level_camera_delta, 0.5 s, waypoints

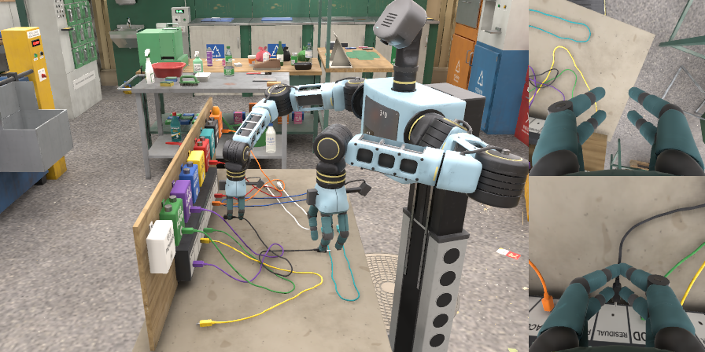R -105 737 1365, -5 100 0, 10 1 -100, 0, tips 18 -1 129, 19 8 132, -19 10 129, -19 -11 129. L 128 542 887, -2 100 0, 25 0 -97, 30, tips 19 23 131, 19 -23 131, -19 -23 131, -19 23 131. Base. Camera 1657, -1 40 92, 100 1 0

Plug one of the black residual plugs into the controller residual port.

R477512500499510501500t501533472i500451447m500455455r500545456 L500500500500500500499t500500500i500500499m500500500r500500500 B500500500
